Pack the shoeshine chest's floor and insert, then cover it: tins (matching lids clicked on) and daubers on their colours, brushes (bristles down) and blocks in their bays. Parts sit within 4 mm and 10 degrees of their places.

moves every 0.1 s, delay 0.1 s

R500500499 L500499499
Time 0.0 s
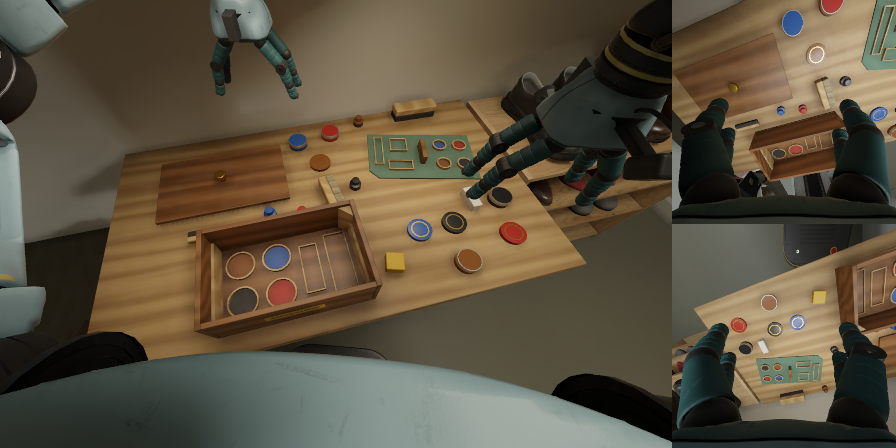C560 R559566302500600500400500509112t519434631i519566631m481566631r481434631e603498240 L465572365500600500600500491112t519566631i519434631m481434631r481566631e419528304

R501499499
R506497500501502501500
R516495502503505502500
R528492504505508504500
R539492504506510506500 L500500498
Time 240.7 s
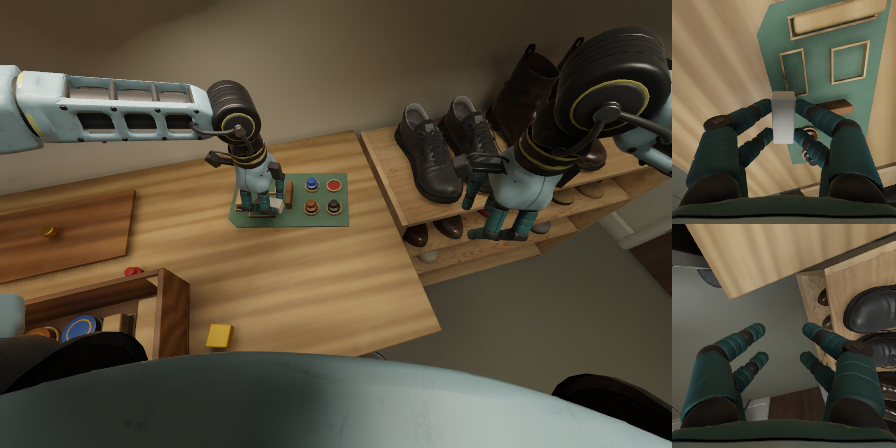C560 R558590304500600500509500600038t518473631i519527631m481527631r481474631e620552263 L462618333501600499517500598019t519517630i519482631m481482631r481517631e399539297

L480510513500486500500
L488516508501491500500
L494520503
L498519500
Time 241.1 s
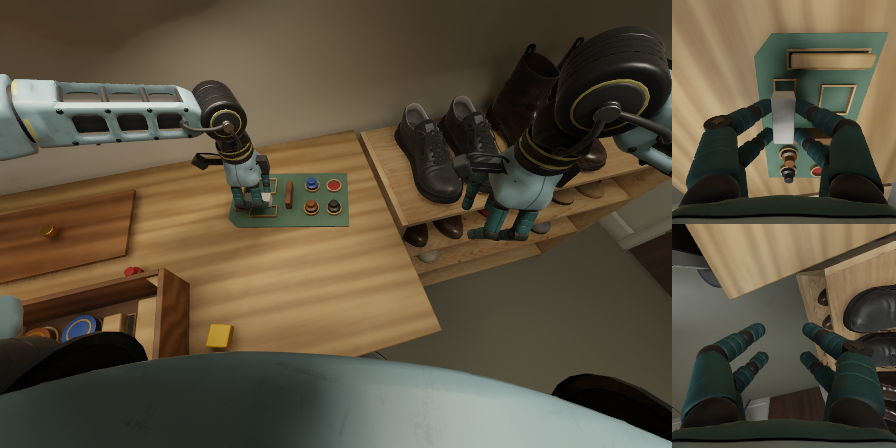C560 R558590304500600500509500600038t518473631i519527631m481527631r481474631e620552263 L455623338501600500500500600019t519517630i519482631m481482631r481517631e397542295

L500514499
L500508499500500500500
hold
hold
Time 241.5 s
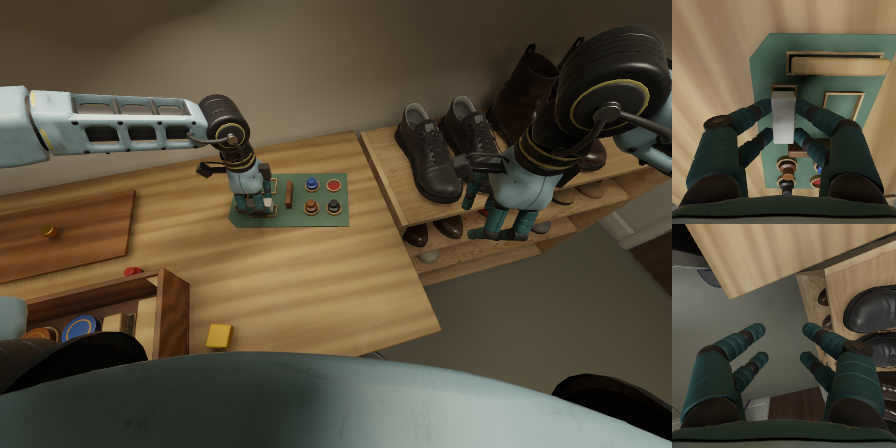C560 R558590303500600500509500600038t518473631i519527631m481527631r481474631e620552262 L455627338500600500499500600019t519517630i519482631m481482631r481517631e397543296

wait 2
L501503499500500501500
L501507499501501502500
L501510499
L501510499
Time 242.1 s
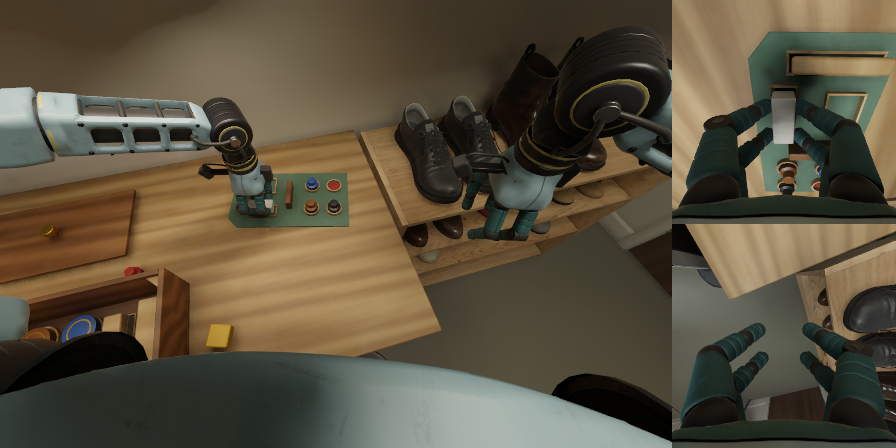C560 R558590304500600500509500600038t518473631i519527631m481527631r481473631e620552263 L455629338499600500500500600019t519517630i519482631m481482631r481517631e398544297

L500509499
L500508499
hold
hold
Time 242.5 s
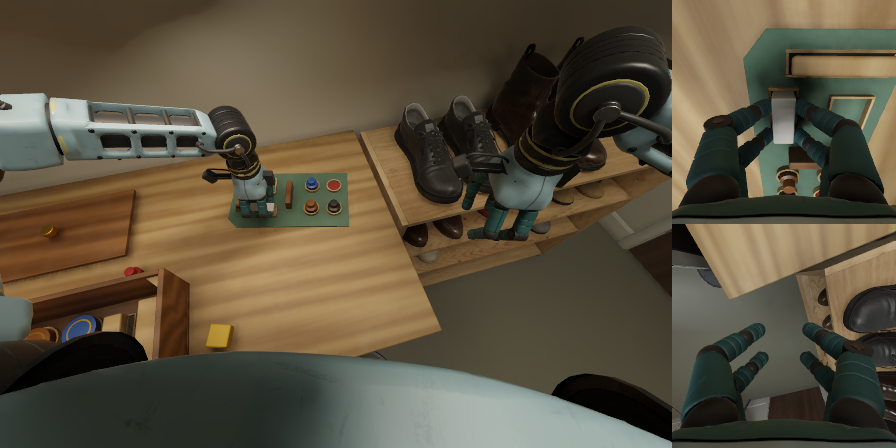C560 R558590304500600500509500600038t518473631i519527631m481527631r481474631e620552263 L455632338499600500500500600019t519517630i519482631m481482630r481517631e399545297

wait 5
Lt500496499i500508498m500508498r500493498
L500500499t500499500i500499500m500499500r500499500
Lt500502500i500498500m500498500r500502500
L500499499t500504500i500496500m500496500r500504500
L500494499t500506500i500495500m500494500r500506500
L500488499t500506500i500495500r500506500
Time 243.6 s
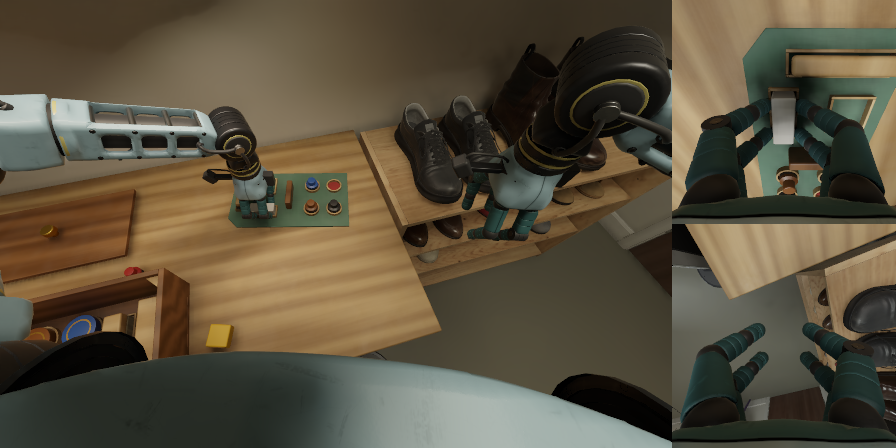C560 R558590304500600500509500600038t518473631i519527631m481527631r481474631e620552262 L455632338499600500500500600027t519521631i519478631m481478631r481521631e399545297

L499479499i500497500m500497500r500504500
L498474498500499500500e497488496
L494473496500497500500
L487477491499494500500
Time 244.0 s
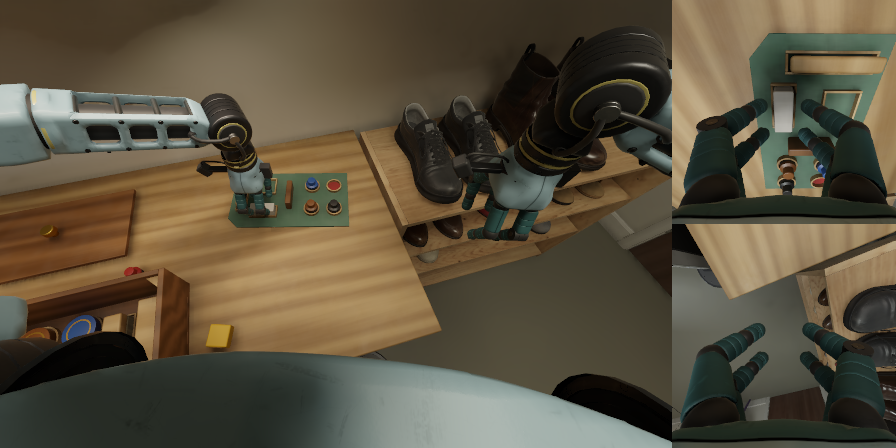C560 R558590303500600500509500600038t518473631i519527631m481527631r481474631e620552263 L455624338499600501499499600034t519525631i519475631m481475631r481525631e397541295

L476482485499489500500
L465486479500484500500
L455490474500477500500
L448493469500471500500
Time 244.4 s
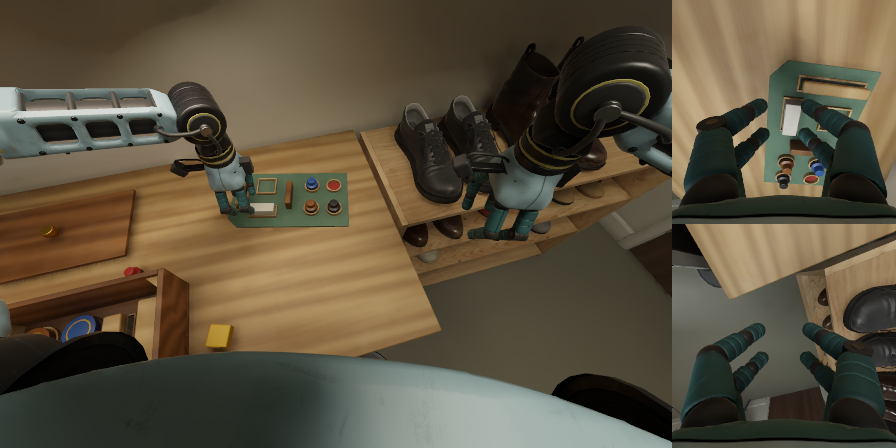C560 R558590303500600500509500600038t518473631i519527631m481527631r481474631e620552262 L444618332499600501482499598034t519525631i519475631m481475631r481525631e387541285

L445495467500466500500
L444496466500463500500
L443497466499462500500
L443497466499462500500
